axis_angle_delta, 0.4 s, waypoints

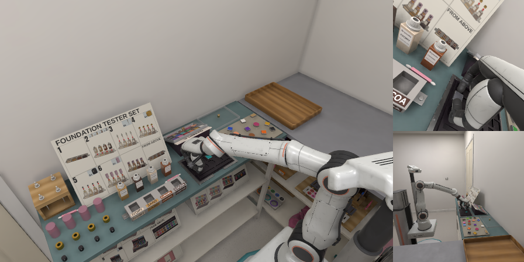R 604 108 15, 5 -5 -100, 100 0 5, 9, tips 24 46 155, 25 87 157, 9 64 89, -15 61 79, -31 60 72. Base. Camera -45 585 930, 60 -46 -66, -61 -79 0

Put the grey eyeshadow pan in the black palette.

position: 0.1 -0.1 -0.2; rotation: 0.75 0.67 0.00 2.5; gripper: 0.0; thumb: 0.1 0.8 -0.3; index: 0.1 -0.7 -0.3; middle: 0.0 0.0 0.0; ring: 0.0 0.1 0.0; little: 0.1 0.0 0.0
base: 0.0 0.0 0.0
